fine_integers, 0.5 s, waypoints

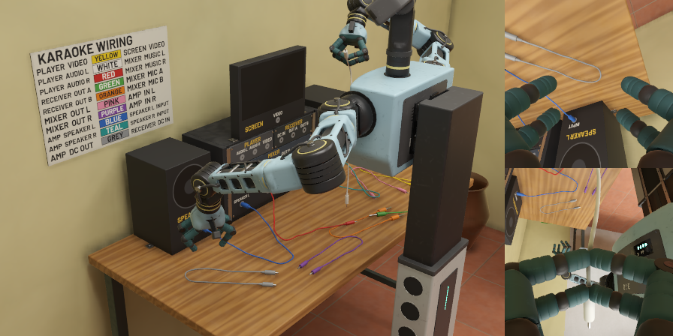R 310 -157 524, -22 61 -77, -94 -33 0, 0, tips 19 -5 109, 19 6 110, -19 6 106, -19 -7 106. L 292 485 191, 26 -16 -95, 51 86 0, 57, tips 19 36 119, 19 -37 119, -19 -37 119, -19 36 119. Base. Camera -702 1407 1015, 61 -68 -41, -75 -67 -1
31006,-15717,52414,-21488,15182,7856,0,1857,-478,10886,1857,610,10959,-1857,645,10629,-1857,-690,10619,29150,48529,19103,7452,27381,-1182,5686,1857,3648,11889,1857,-3658,11926,-1857,-3689,11873,-1857,3642,11898,0,0,0

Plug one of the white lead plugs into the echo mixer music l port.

31062,-15707,52399,-21479,15248,7752,0,1857,782,9700,1857,-1246,9069,-1857,-662,9420,-1857,627,9454,29146,48514,19112,7360,27411,-1232,5727,1857,3684,11858,1857,-3687,11930,-1857,-3705,11932,-1857,3706,11892,-2,1709,-2
